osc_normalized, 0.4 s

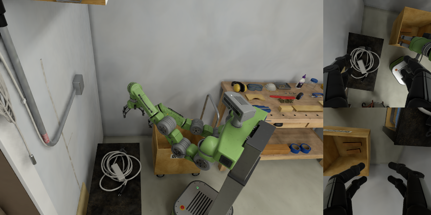R 635 -7 239, 26 -15 -95, 63 77 5, 53, tips 18 -35 147, 18 34 147, -18 34 147, -18 -33 147. L 679 202 470, 14 -11 -98, -59 -81 1, 120, tips 18 68 147, 18 -67 147, -18 -67 147, -18 67 147. Camera -133 1028 1499, 44 -63 -64, -77 -63 9

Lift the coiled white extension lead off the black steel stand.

[-0.060, 0.297, -0.126, -0.213, -0.022, 0.693, 0.15, 0.000, 0.000, 0.000, 0.000, 0.000, 0.000, 0.000, 0.000, 0.000, 0.000, 0.000, 0.000, 0.000, 0.000, 0.000, 0.000, 0.000, 0.000, -0.90, 0.000, 0.000, 0.000, 0.000, 0.000, 0.000, 0.000, 0.000, 0.000, 0.000, 0.000, 0.000]
